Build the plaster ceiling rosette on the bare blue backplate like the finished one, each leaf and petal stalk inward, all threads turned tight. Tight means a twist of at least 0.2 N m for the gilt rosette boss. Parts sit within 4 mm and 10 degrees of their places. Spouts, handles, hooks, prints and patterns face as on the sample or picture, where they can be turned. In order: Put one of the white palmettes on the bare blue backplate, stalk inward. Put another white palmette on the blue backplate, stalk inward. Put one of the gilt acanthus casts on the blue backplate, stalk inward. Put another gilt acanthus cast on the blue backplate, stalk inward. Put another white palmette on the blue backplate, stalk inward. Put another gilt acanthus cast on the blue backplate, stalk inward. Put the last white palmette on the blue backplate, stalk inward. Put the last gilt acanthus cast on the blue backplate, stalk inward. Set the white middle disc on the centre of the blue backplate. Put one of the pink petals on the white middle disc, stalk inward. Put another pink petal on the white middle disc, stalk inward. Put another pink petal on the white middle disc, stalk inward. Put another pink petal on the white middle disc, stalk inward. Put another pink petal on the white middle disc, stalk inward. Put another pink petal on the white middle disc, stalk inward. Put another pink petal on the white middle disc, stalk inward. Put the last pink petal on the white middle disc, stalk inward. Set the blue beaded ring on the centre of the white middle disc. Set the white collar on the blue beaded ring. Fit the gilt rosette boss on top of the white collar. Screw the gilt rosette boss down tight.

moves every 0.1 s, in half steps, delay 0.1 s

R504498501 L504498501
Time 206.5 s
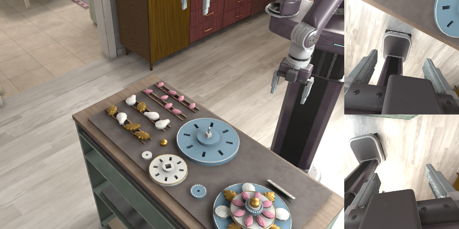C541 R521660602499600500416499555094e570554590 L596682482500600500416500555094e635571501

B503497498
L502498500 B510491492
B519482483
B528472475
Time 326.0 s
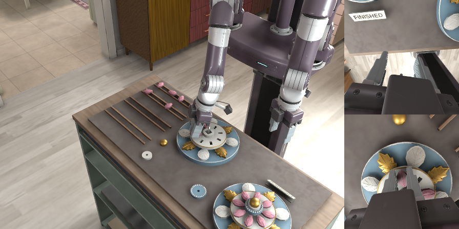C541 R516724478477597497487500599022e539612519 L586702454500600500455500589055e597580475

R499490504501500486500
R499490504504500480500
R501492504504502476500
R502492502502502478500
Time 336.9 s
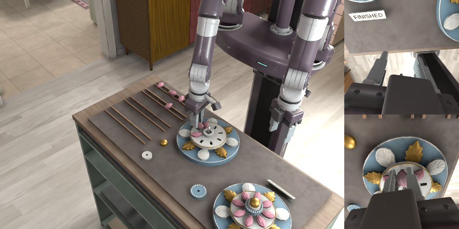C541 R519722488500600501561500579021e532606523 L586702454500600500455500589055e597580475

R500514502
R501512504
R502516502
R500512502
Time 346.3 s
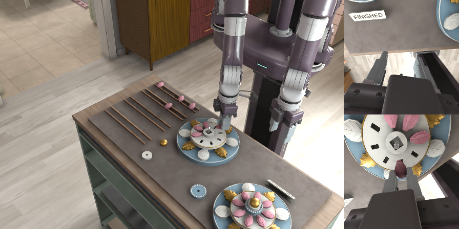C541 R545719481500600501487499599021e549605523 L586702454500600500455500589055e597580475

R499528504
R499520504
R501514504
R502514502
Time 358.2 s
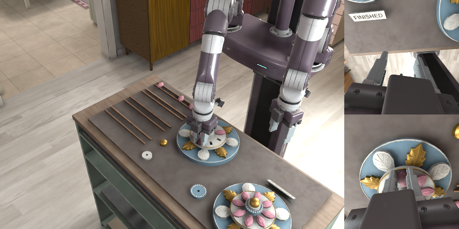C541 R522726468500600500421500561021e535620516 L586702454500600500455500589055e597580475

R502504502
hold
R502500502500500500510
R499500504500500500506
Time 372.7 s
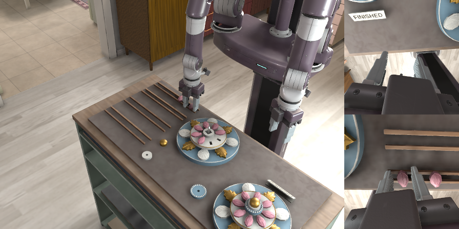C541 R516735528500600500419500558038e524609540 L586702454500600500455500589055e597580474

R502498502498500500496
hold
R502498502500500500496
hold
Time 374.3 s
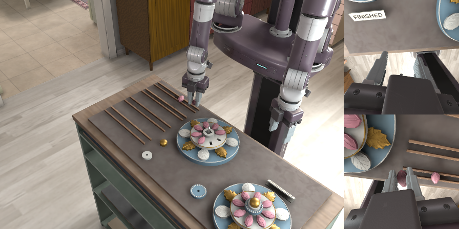C541 R519719515499600500410499543021e531599540 L586702454500600500455500589055e597580474

R526466403498470498500
R527470401498470500500
R527476401498468500500
R529480400498468500500
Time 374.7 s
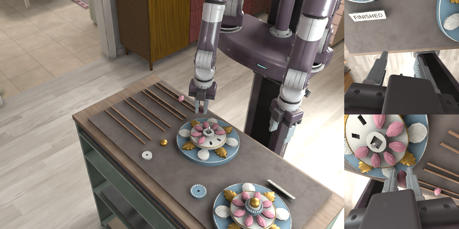C541 R525713494500600501402499522021e537598533 L586702454500600500455500589055e597580474

R527488401498470500500
R526496403498470500500
R524508415498474500500
R519518432498478500500
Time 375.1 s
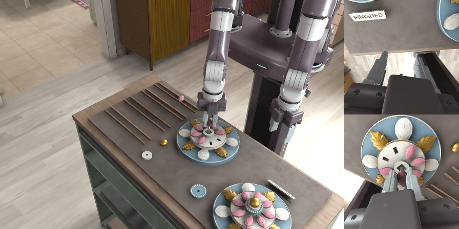C541 R531711473500600501400500499021e541604524 L586702454500600500455500589055e597580474

R512526457498482500500
R505526483498488500500
R501520496498494500500
hold
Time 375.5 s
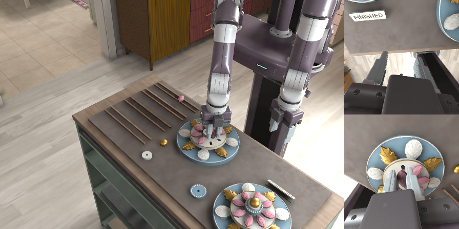C541 R533716465500600500401500488021e542613517 L586702454500600500455500589055e597579475

hold
hold
R499516504
R497532506
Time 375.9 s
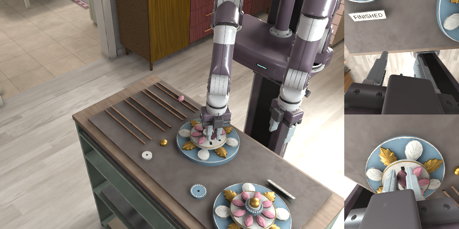C541 R533717465500600500401500488021e542614517 L586702454500600500455500589055e597580475

R497534506
R498528502
R500520502
R502514502
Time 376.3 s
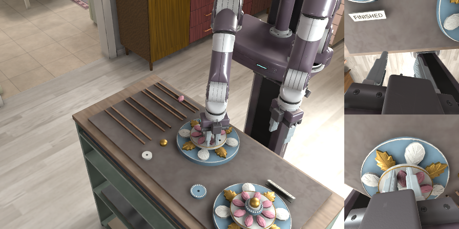C541 R532724465500600501401500488021e542619515 L586702454500600500455500589055e597580474

R501514504
R499516504
R500512502
hold
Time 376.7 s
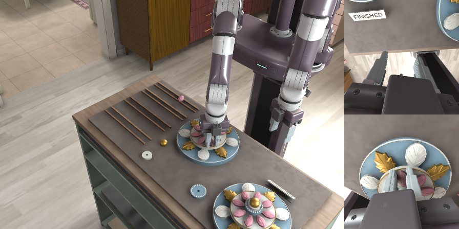C541 R532726465500600500401500488021e541621515 L586702455499600500455500589055e597579474

hold
R500514502498500500504
R500516502
R499518504
R499520504
hold
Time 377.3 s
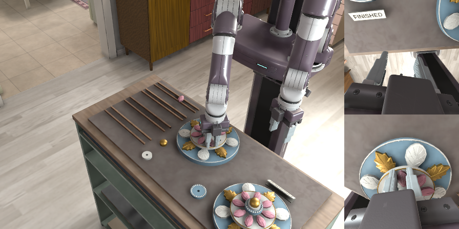C541 R532726465500600500401500488021e541621515 L586702455499600500455500589055e597580474

hold
R499510504500498500505
R501500504
R501498504
hold
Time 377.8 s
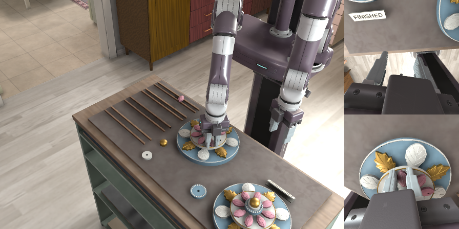C541 R532726465500600500401500487021e542621515 L586702454500600500455500589055e597580474

hold
hold
hold
R500498502
hold
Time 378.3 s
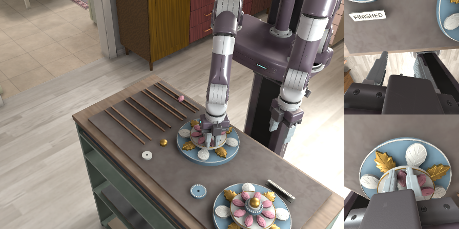C541 R532726465500600500401500487021e542620515 L586702454500600500455500589055e597579475

hold
R500500502
R500504502
R500502502
R500500502500500500510
R500500502500500500506
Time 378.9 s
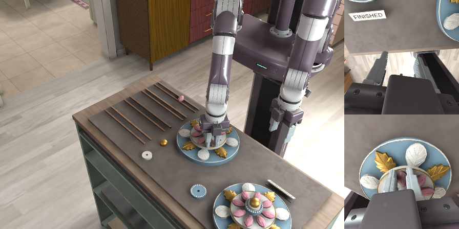C541 R532726465500600500401500487021e542621515 L586702454500600500455500589055e597580474

R500496502
R501480504
R501462506
R498442512500506500500
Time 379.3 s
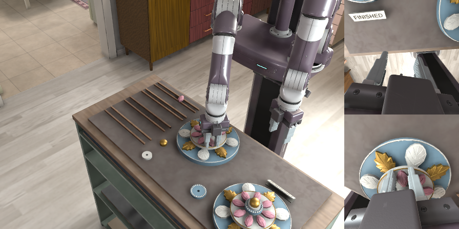C541 R532725465500600500401500487027e542619515 L586702454500600500455500589055e597580475

R492434523500512500511
R483448550500516500500
R474470576500518500500
R466488595500520498500
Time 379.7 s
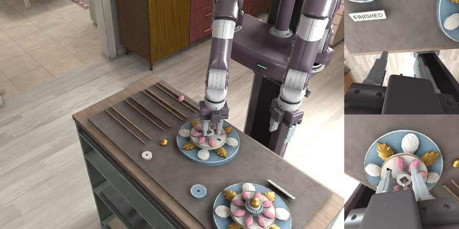C541 R531713470499600499400499494038e541608521 L586702454500600500455500589055e597580474

R462498607502520498500
R461508611502520500500
R463512609502520500500
R463516609502522500500
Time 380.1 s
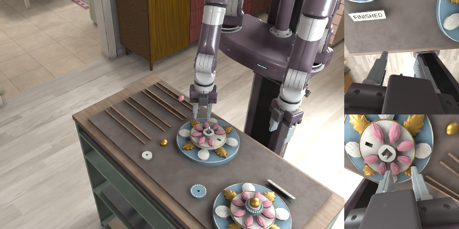C541 R523712491500600499400500508038e536599531 L586702454500600500455500589055e597580474

R464518607502522500500
R464520607502520500500e469496547 Le500500498
R464520607502520500500
R464522607502520500500
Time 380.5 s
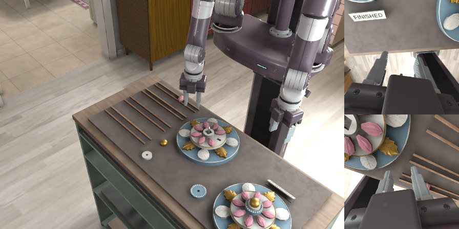C541 R515716513500600500403500523038e530597541 L586702454499600500455500589055e597580474

R464524605500520500500
R469526592500520502500
R476528575502516502500
R485524550502510500500
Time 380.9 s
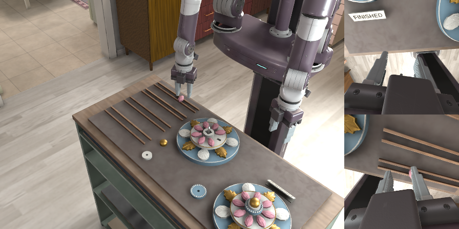C541 R507721534500600499407501537038e522598550 L586702454500600500455500589055e597580474

R491520529502508500500
R495512513
R501504506
hold
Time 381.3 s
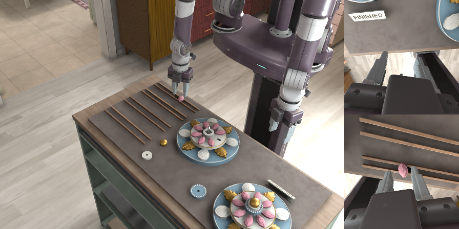C541 R505726541500600500410500543038e517601552 L586702454500600500455500589055e597580474

hold
R499514504
R499528504
R499536504
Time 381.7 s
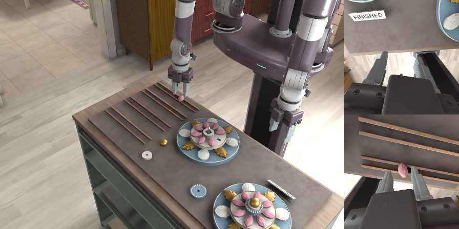C541 R505727541500600500410500543038e517602552 L586702454500600500455500589055e597580474

R502534502
R502524502
R502514502e504516503 Le500500498
hold
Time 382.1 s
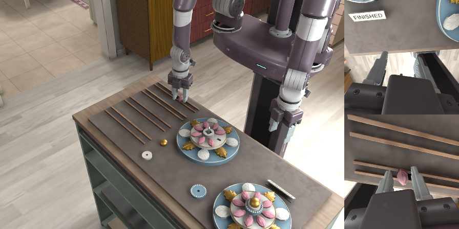C541 R505734541500600500410500543038e514608549 L586702454500600500455500589055e597580474

hold
hold
R500500500500500500496
hold
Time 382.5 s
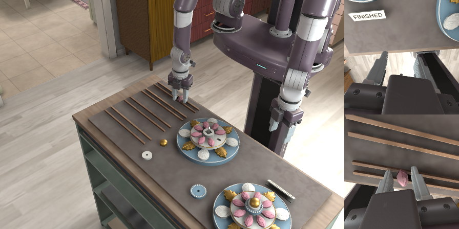C541 R505735541500600500410500543038e515609550 L586702454500600500455500589055e597579474

R502498502500500500496
hold
R502498502500502500496
hold
